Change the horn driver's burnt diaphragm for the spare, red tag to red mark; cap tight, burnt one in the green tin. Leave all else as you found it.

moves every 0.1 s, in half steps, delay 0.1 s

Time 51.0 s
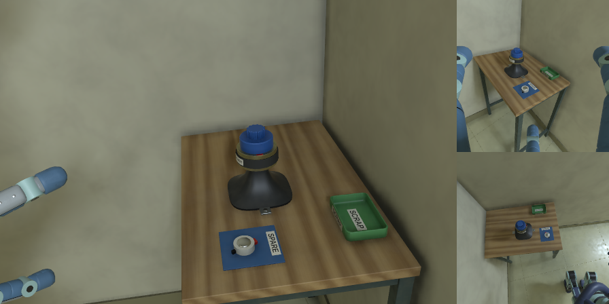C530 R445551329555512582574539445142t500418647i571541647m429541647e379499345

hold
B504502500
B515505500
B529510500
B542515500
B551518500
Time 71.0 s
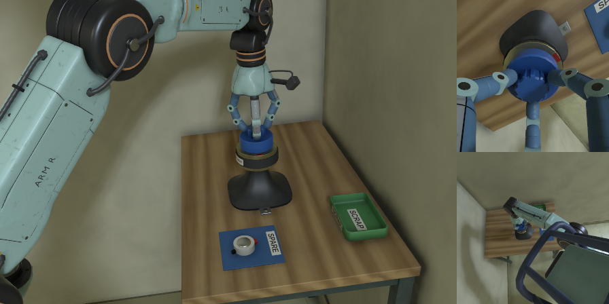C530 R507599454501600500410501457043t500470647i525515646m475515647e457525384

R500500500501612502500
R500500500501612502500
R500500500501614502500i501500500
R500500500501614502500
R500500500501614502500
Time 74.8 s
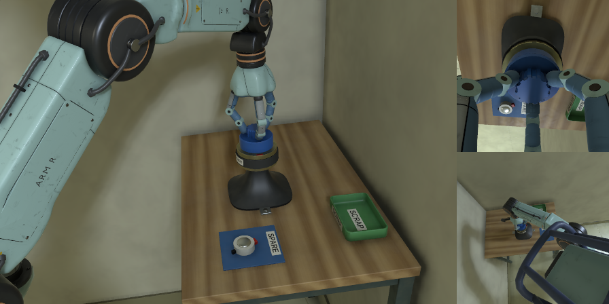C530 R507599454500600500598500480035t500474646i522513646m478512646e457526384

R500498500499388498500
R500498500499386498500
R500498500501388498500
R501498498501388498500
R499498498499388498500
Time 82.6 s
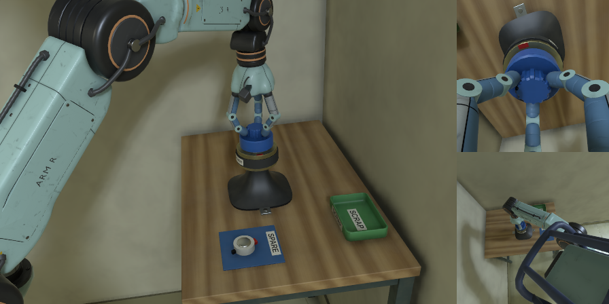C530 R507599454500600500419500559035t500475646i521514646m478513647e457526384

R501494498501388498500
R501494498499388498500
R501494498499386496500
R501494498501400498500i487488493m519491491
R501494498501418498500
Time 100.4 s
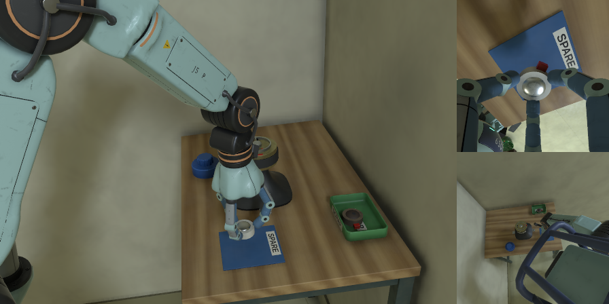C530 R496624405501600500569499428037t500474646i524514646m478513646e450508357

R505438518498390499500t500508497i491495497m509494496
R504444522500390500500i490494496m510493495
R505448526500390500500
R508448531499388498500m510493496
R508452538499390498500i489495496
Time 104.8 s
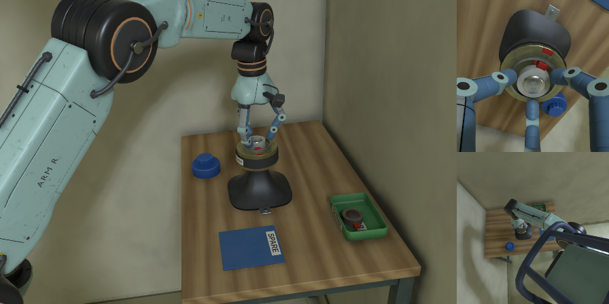C530 R507603454500600500400500499045t500470646i527516646m474514646e458526385

R455450535500506500500m499501500
R431468554500510500500
R417492566499512502500
R412516569499514502500
R420542563500514500500
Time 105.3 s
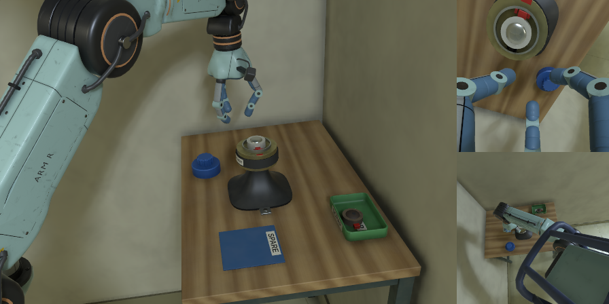C530 R494593465500600500400500506046t500469646i527515646m473515647e452526390

R426562556502514501500
R442580544501514502500
R455590533501512502500
R473584522502510501500
R487568511500506500500
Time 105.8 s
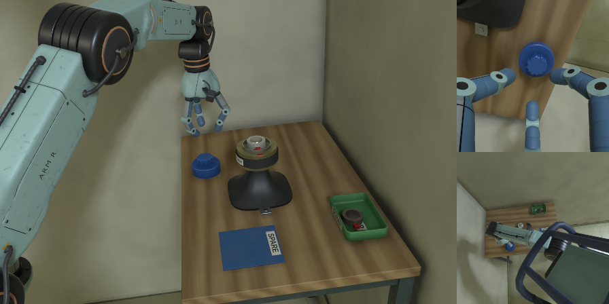C530 R476610479500600500402500519046t500469646i527515646m473515647e446533400

R497544503
R500524500
hold
R500504500
hold
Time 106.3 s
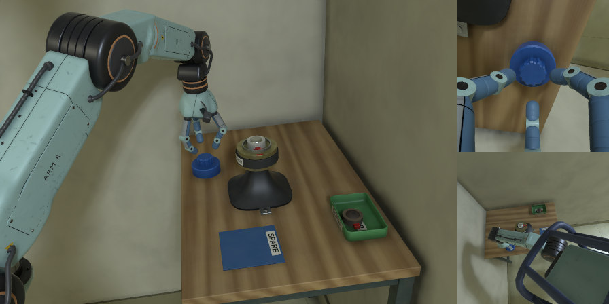C530 R475621481500600500402500522046t500469646i527515646m473515647e447536402

R500500500
hold
hold
hold
R501500498
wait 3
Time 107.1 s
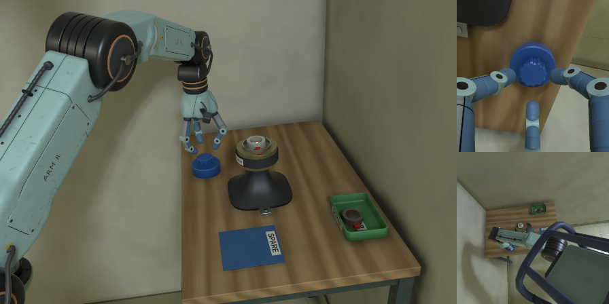C530 R475621481500600500402500521046t500469646i527515646m473515647e447536402

R499510502
R500522500
R500534500
R500536500
R500532500
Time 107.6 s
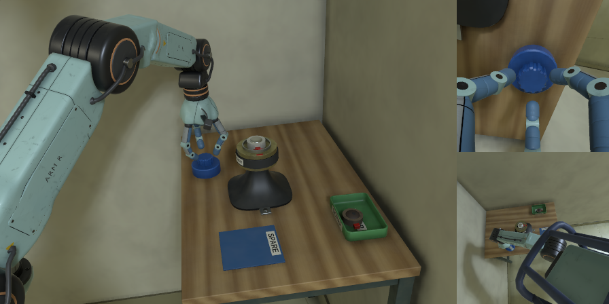C530 R475627481500600500402500521046t500469646i527515646m473515647e447537403

R500524500
R500516500
R500508500
hold
hold
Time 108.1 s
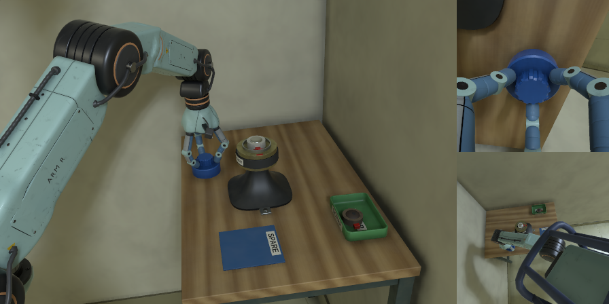C530 R475631481500600500402500521046t500469646i527515646m473515647e448539404

hold
Rt500504500i497498500m504498500
hold
Rt500504500i497498500m504498500
Rt500504500i497498500m505498500
Rt500502500i497499500m501500500
Rt500501500i500501500m501499499
Rt500505498i494497498m507495497
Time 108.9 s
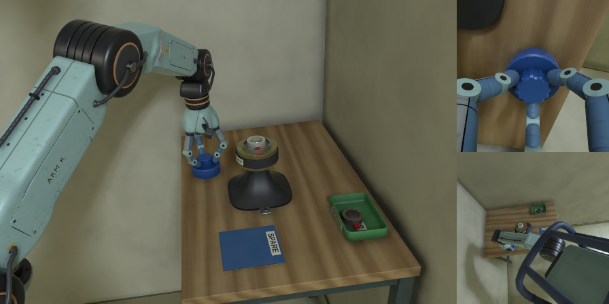C530 R475631481500600500402500521038t500473647i524513646m477514647e448539404

Rt500510496i488493495m514492494
R500490500t500511496i486492494m515491494
R500474500m515492494
R502446499502494501500t500508497i490494496m512493495
R505416495501480498500m511494495
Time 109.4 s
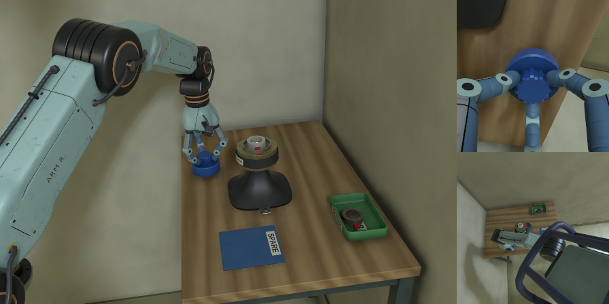C530 R475629481500600500402500521035t500474646i522513646m478513646e447538404

R511394489501466498500t500509496i488493495m513493494
R521388483500456500500t500511496i487492494m515492493
R535390472498452499500t500512495i485491493m516491492
R546400463499450498500m516491493
R558410454501450498500
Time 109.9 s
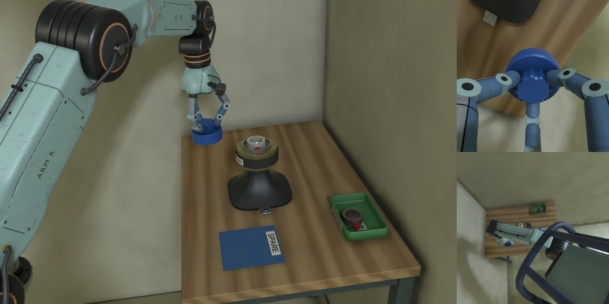C530 R479602477500600500401500490035t500474646i523512646m478513646e447530397

R574426444500448500500
R582452436498450499500
R590480430499450498500
R580508437499458498500
R558532454501472498500
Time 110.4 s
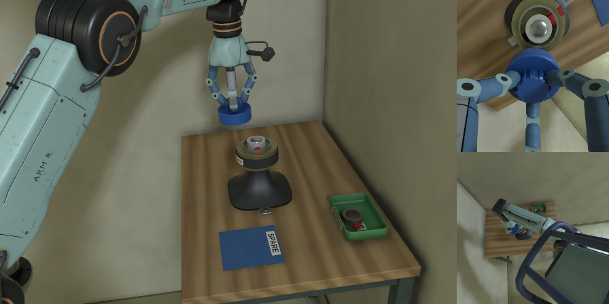C530 R499586461500600501416500445035t500475646i522512646m478513646e453525387

R534542474501486498500
R513532489498494499500
R502518499
Rt500508498i490494496m511494496
hold
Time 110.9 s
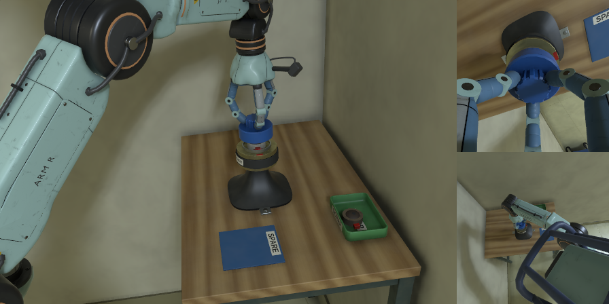C530 R507593454500600500425500434035t500475646i522512646m478513646e457525384

hold
R498510501t500508497
R498522501501500498500
R499526502
R500522500
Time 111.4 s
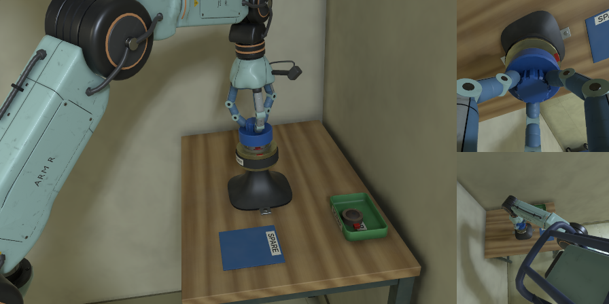C530 R507596454500600500425500434035t500474646i523512646m478513646e457525384

R500514500
R500508500500504500500
R500504500502518501500t500510496i489494495m511494495
R500504500501536502500t500511495i487494494m513493494
R500502500499570502500t500512495i485493494m514491494
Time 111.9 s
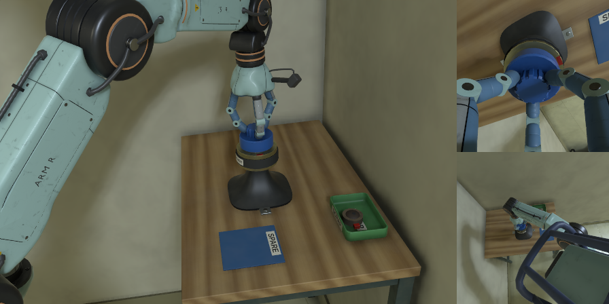C530 R507599454501600501421501438035t500474646i523512646m478513646e457525384

R500502500499600502500t500513495i485493493m515491493
R500502500501614502500
R500502500501618502500
R500502500501616504500
R500502500501616504500
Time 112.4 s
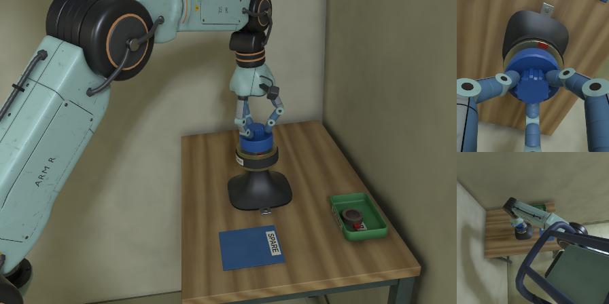C530 R507599454501600501402501522035t500474646i522512645m478512646e457525384

R500502500501618502500
R500502500501616502500
R500502500501618504500
R501502498501618504500
R501502498501616502500
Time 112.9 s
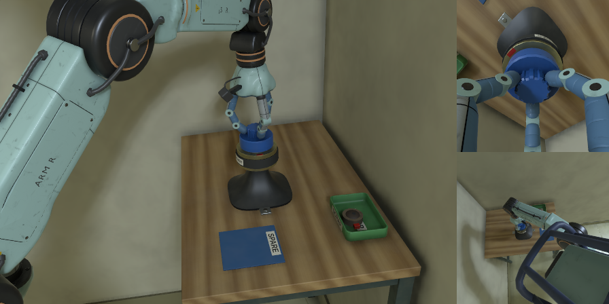C530 R507599454501600500474500597035t500474646i522512645m478512646e457525384

R500502500501616502500
R500502500501616502500
R500502500501616502500
R501502498503616503500
R501502498503614503500
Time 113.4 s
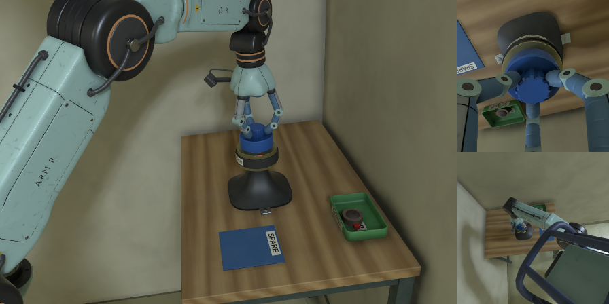C530 R507599454501600500574499567035t500475646i523513645m478513646e457525384

R500502500501616502500
R500502500501616502500
R500502500503616503500
R501502498503616503500
R500502500501618502500
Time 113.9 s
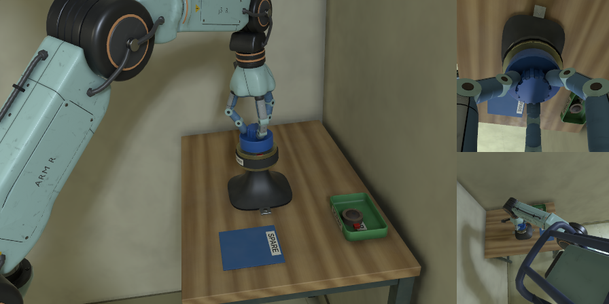C530 R507599454501600500594500467035t500475646i523512646m479513646e457525384

R500502500501614502500i483492493m513490494
R500502500501594502500
R500502500501572502500
R500502500500540500500
hold
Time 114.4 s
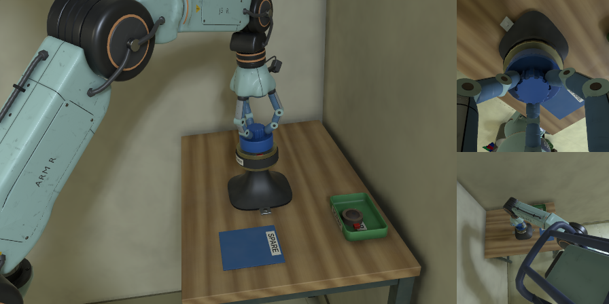C530 R507599454500600501530500405035t500474646i523512645m479512646e457525384

hold
hold
R500502500500496500500t500506498i492496497m507495497
R500502500500492500500t500501500i499500500m501500500
R500502500500484500500t500498500i502501500m498501500
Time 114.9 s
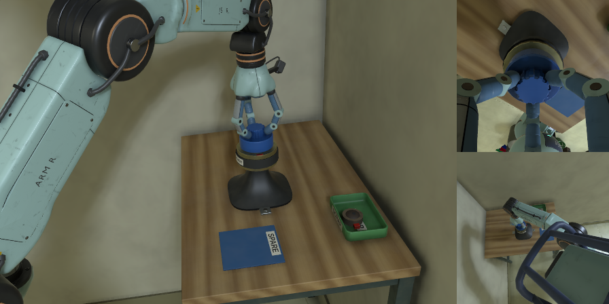C530 R507599454500600500526500403036t500474646i523512646m478512646e457525384

R498502499501468498500t500497500i503501500m497502500
R500502500501432498500
R502500501501400498500
R502500501499386498500
R500500500499382498500
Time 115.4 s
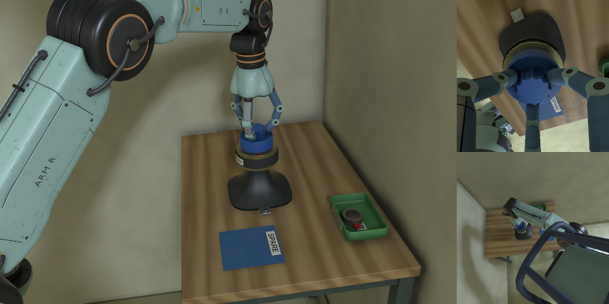C530 R507600454500600501575500433042t500471646i526514646m475514646e457525384

R500500500499380498500t500499500m499501500
R500500500499382498500i500501500
R500500500499380498500
R500500500501380498500
R500500500501382498500
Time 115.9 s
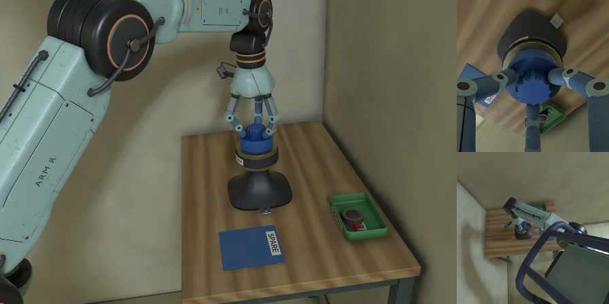C530 R507600454500600500593500537044t500470646i526514646m474515646e457525384

R500500500499382496500
R500500500499382496500
R500500500499382498500
R502500501499380498500
R501500502499384498500
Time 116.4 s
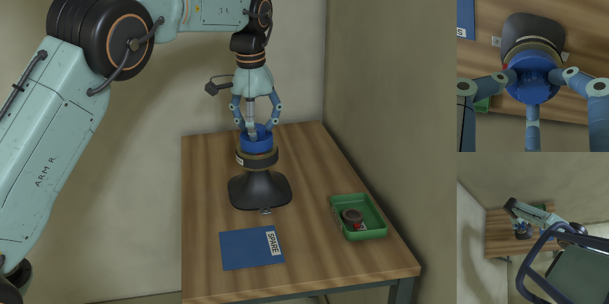C530 R507600454500600501509499600044t500470646i526514646m474515646e457525384

R500500500499382498500t500499500i501501501m499501501
R498500499499382496500
R500500500499384496500
R500500500499382498500
R500500500499384498500
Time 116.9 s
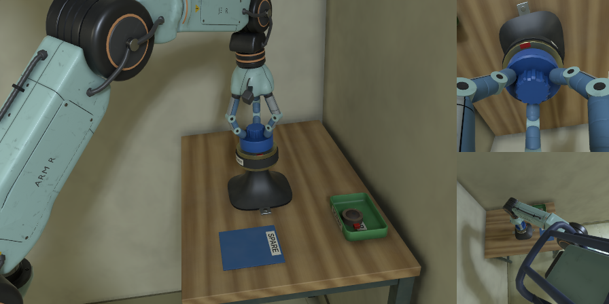C530 R507599454501600500415500553046t500469646i527515647m473516647e457525384

R500500500499388498500
R500500500499402498500
R500500500501430498500
R500500500501460498500
hold
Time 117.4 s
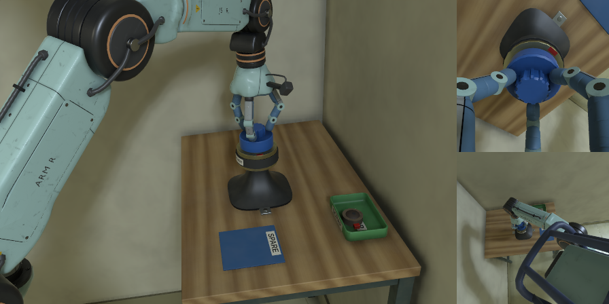C530 R507599454500600501404501471046t500469646i527516647m473516647e457525384

R500500500500498500500
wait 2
Rt500504500i495497500m504497500
hold
Rt500504500i495497500m504497500
Rt500504500i495497500m505497500
